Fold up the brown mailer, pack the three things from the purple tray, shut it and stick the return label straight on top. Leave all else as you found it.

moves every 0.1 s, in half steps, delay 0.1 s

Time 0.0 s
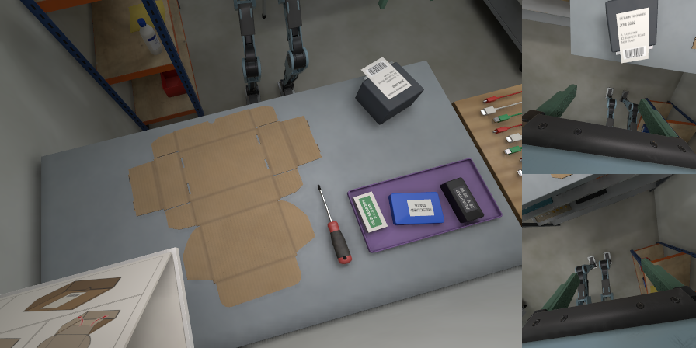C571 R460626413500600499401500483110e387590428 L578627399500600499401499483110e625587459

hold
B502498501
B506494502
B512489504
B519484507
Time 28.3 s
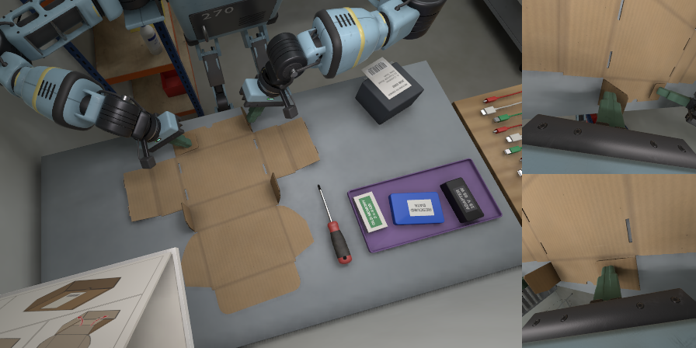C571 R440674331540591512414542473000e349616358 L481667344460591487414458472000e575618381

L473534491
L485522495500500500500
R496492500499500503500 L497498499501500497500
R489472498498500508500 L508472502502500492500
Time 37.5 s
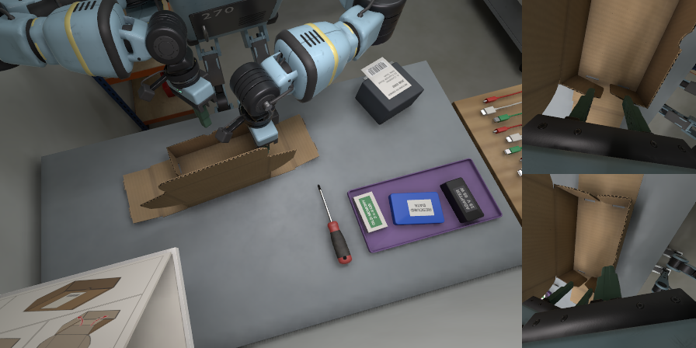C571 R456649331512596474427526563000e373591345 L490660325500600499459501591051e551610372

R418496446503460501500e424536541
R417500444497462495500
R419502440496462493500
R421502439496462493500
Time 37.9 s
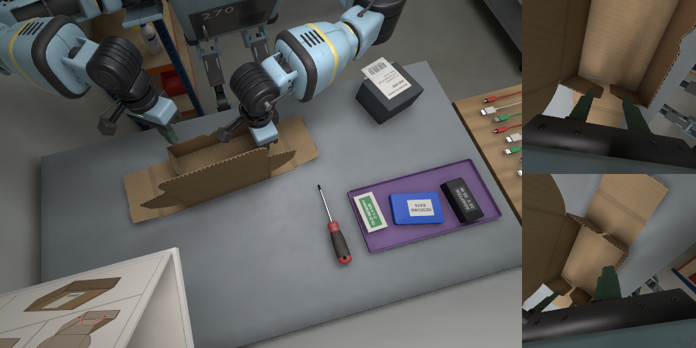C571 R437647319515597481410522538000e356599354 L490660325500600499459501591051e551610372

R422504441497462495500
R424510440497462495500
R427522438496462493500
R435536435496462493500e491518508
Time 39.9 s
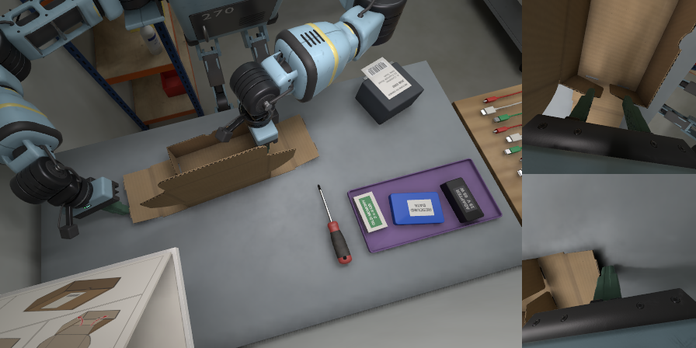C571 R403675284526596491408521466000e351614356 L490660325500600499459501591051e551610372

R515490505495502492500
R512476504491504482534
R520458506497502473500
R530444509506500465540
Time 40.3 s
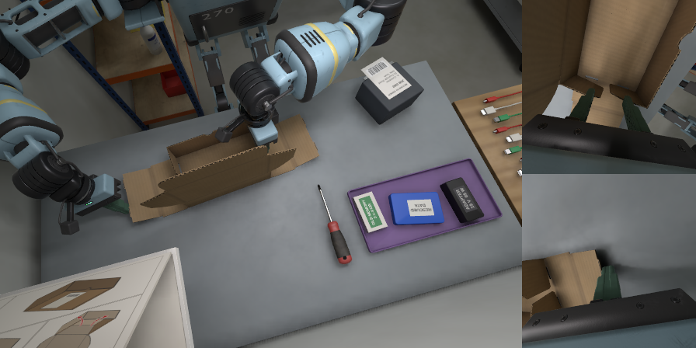C571 R405673285531594486409525467000e348614359 L489660325500600500459500591051e551610372

R542440514512500464540
R551440517513500465540 L500514500
R567452524511500469500e501494497
R578468526508500476500e503494493
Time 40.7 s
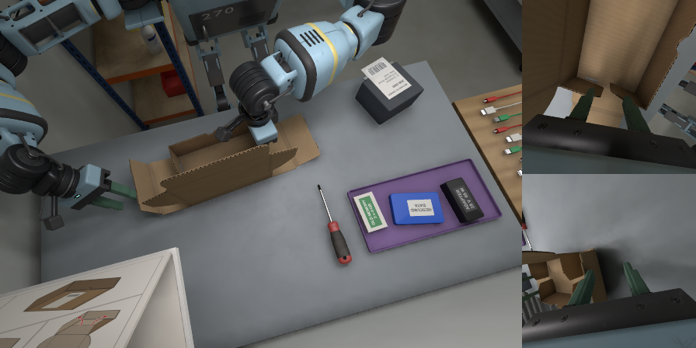C571 R413660288554584492418550470059e347614360 L489660325500600500459500591051e551610372

R582486528505500482500e508498490
R579498528504500488474e511502488
R570510524504500491500e512502485
R561520521503500493500
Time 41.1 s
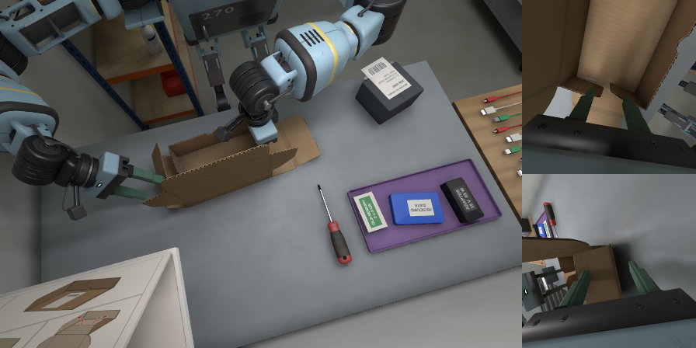C571 R430655294565575496426562473063e348614359 L489660325500600500459500591051e551610372

R548526516501500497500
R537530514495502503500
R528540511485506517500
R520546509476510532500
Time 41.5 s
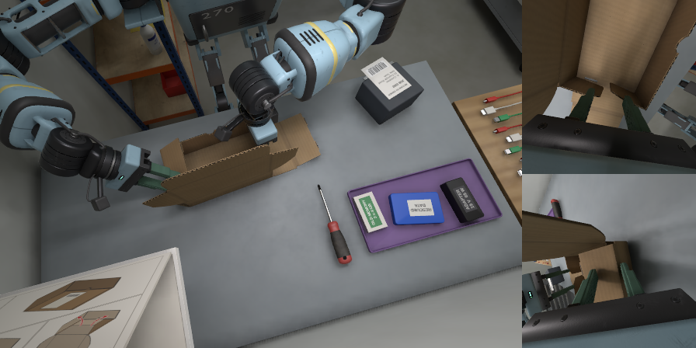C571 R440655298568573493428564473041e350614357 L489660325500600499459501591051e551610372

R513550506468512539500
R507552503466510540500
R500558500466508540500e523482480
R496560498467508538500e524490478
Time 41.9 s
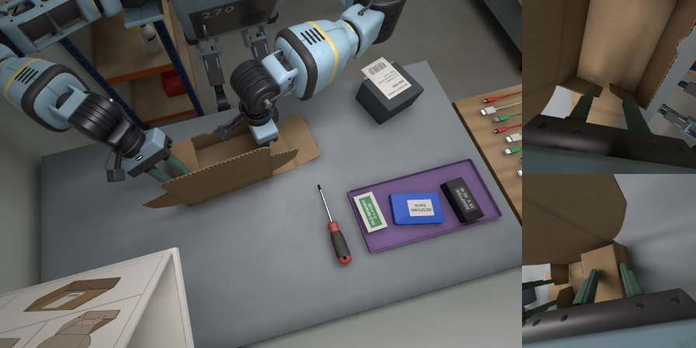C571 R444656299547581466413537466040e351609356 L490660326500600499459501591051e551610372

R495562496475508528500e524502478
R495562496486506519500e519508481
R499528491491502508500e510508489 Le500502500
R499500498497500502500
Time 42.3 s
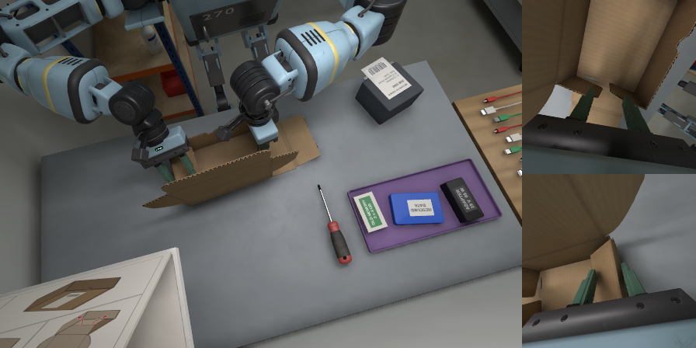C571 R444664299528579446407510466044e356608352 L489660325500600500459500591050e552610372

hold
hold
R497508495495500503492
R495512496487500506482
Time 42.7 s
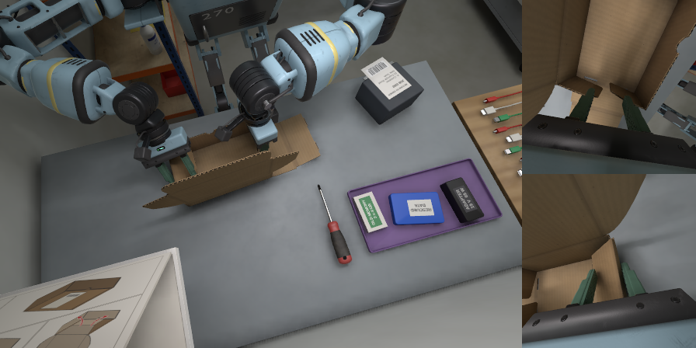C571 R444664299528578445406509466044e356608352 L489660325500600500459500591051e551609372

R492518495483502506500
R493524497484500505488
R490526495492500505500
R487528494499500503490
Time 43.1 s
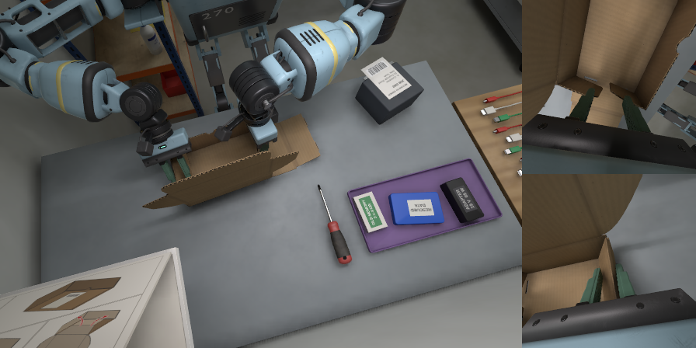C571 R442666299525572435406501466023e355610352 L489660325500600500459500591051e551609372

R487526494503500501490
R490524495504500502491
R491522496505502504492
R492522495505502504492
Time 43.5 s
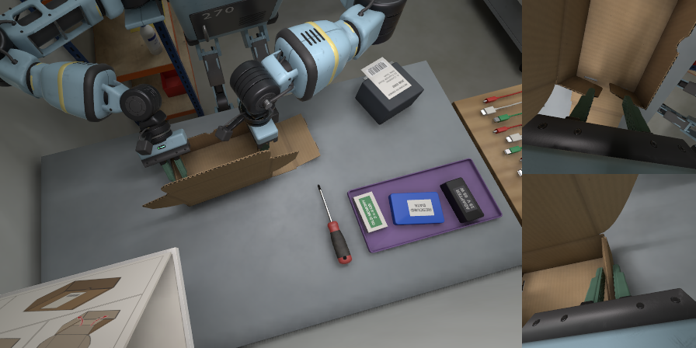C571 R441667298526570433406501465015e354611353 L489660325500600500459500591051e551610372

R493520497505502504493
R493520497505500504494
R495520496504500502494
R495518496504500502494
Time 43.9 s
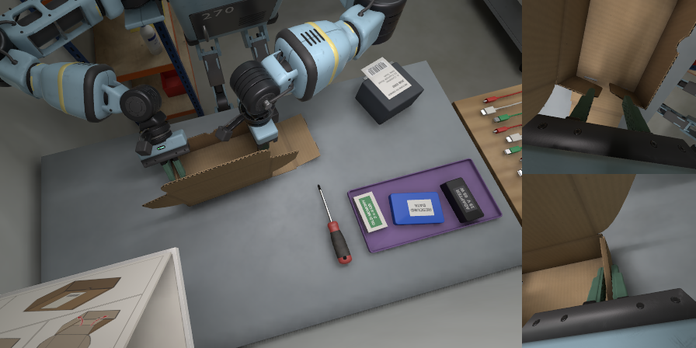C571 R441667298525571434406501465011e354611353 L489660325500600500459500591050e551610372

R496518498
hold
hold
hold
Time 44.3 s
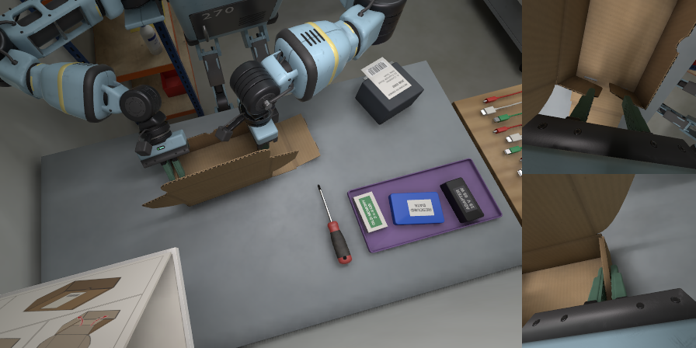C571 R441667298525570433406500466009e354612353 L489660326500600500459500591050e551610372

R496518498504500502500
hold
R498518497504500502506
hold
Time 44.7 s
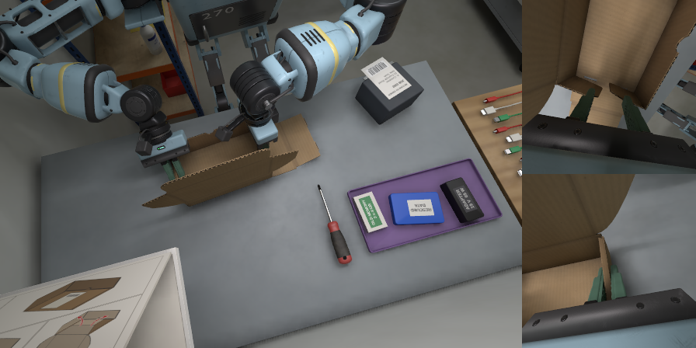C571 R440667298524570433406500466009e354612353 L489660326499600500459500591050e551610372

R498520497
R496526498
R497534499
R497538499
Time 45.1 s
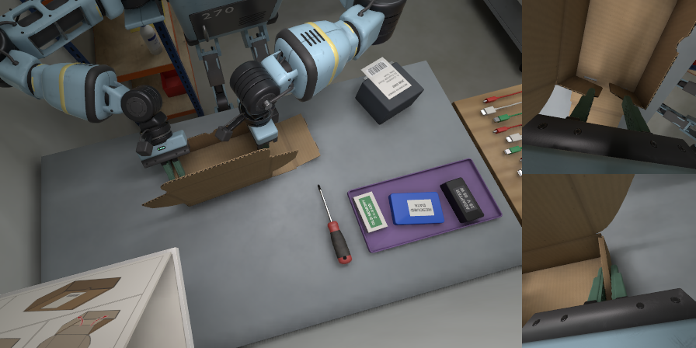C571 R440668298524570433406500466009e354612353 L489660326500600500459500591050e551610372

R499540498
R499544498
R499546498
hold
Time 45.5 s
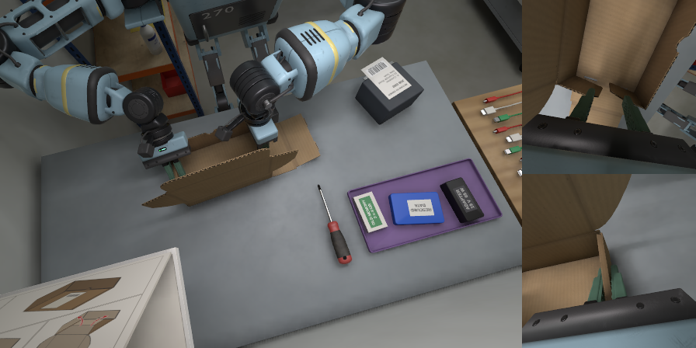C571 R440669298523571434406500466009e355612353 L489660326500600500459500591050e551610372

R498536497
R498520497
R500508496
hold
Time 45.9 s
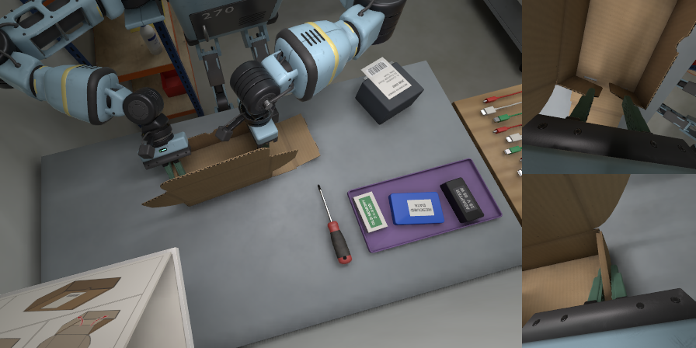C571 R440670298523573435406500466009e355612352 L489660326499600500459500591050e551610372

R500506496
Re500500500
hold
hold
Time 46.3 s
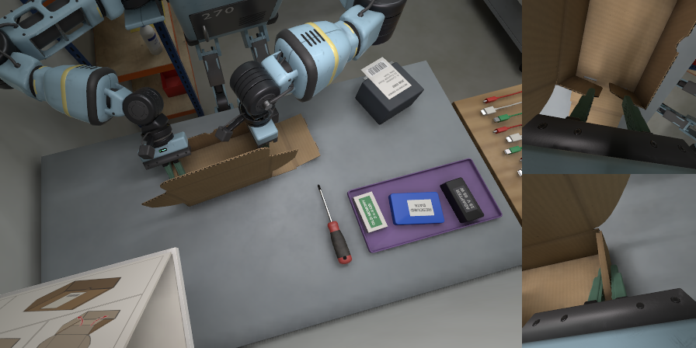C571 R440670298523573436406500466009e355612352 L489660326499600500459499591050e551610372

R502502499496498498510 L499514498499500498497
R503498501496498498505
R503500501
hold
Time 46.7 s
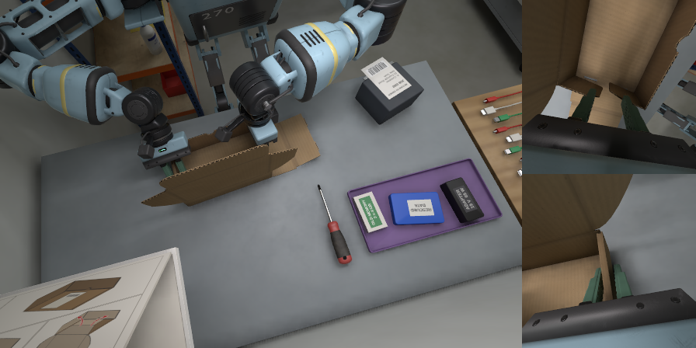C571 R440669299524573436406500466018e355611353 L489660325500600500459500591047e551609372

R500506500
R500512500
hold
hold
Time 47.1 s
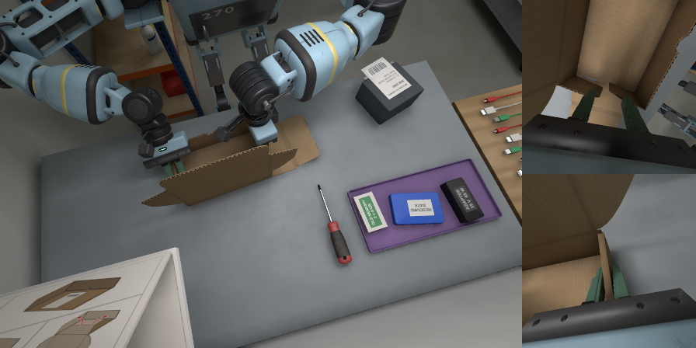C571 R441669299524572435406500465014e355612353 L489660325500600500459500591047e551609372

hold
hold
R497510499498500501496
R496510498
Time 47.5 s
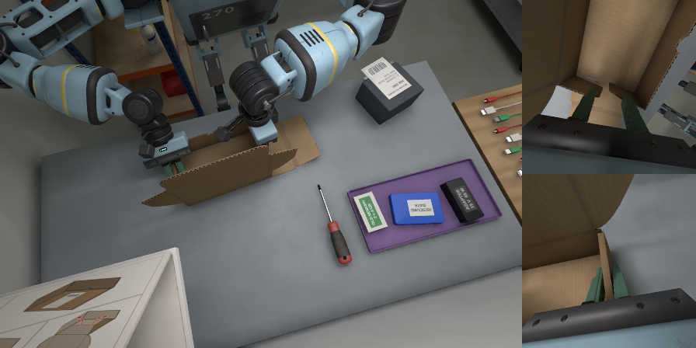C571 R441670299524573435406500465014e355612353 L489660325500600500459500591047e551609372

R496508498497502499496
R497508499497500499497
R497510499
R499514498497500499497
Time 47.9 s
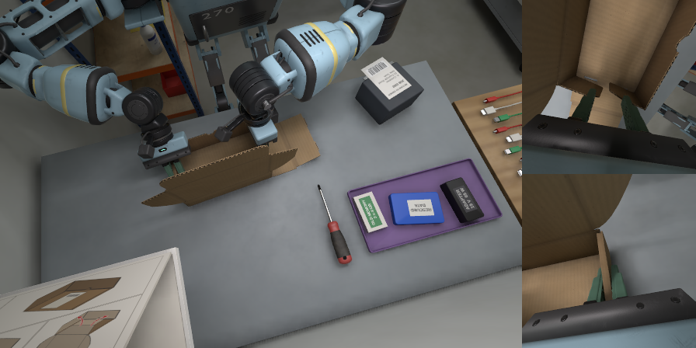C571 R440670299523573435406500466010e355612353 L489660325500600500459500591047e551609372

R500520500
R500528500
R500534500
R498540501
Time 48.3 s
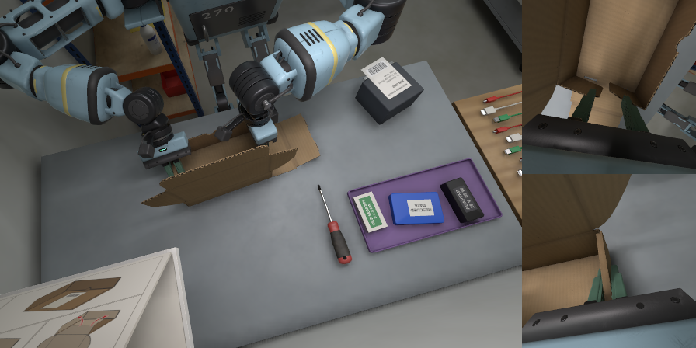C571 R440670298523572435406500467009e355612352 L489660325500600499459501591047e551609372

R498540501
R498536501
R500522500
R500508500
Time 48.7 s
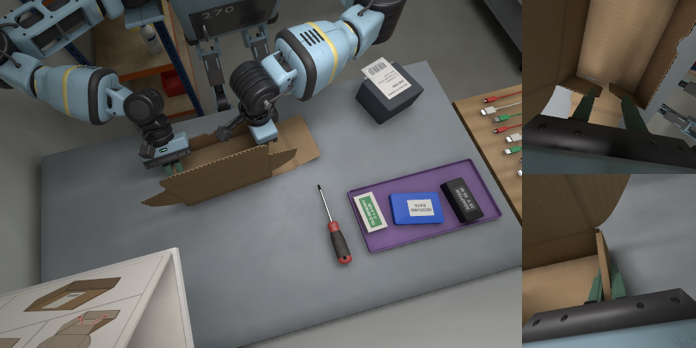C571 R440670299522573435406499467009e355612352 L489660326500600500459500591046e551610372

R500504500
L500512500
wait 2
R500502496496498498495 L503512501
R498502494 L506510501500500500500
